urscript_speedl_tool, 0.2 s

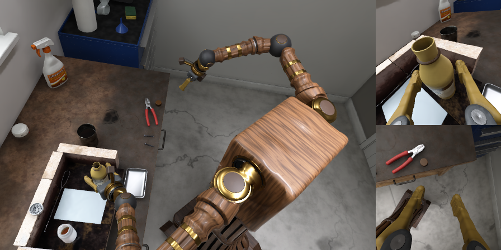R 124 922 908, -29 94 18, 53 0 85, 59. L -207 972 433, -60 43 68, 75 1 66, 74. Camera 1992, 11 81 58, 99 -14 0

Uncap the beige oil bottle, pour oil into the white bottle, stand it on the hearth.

speedl(in_tool([0.000, 0.000, 0.000, 0.00, 0.00, 0.00]), a=5) # right
rq_move(104) # right
speedl(in_tool([-0.002, 0.002, -0.125, 0.00, 0.00, 0.00]), a=5) # left
rq_move(53) # left
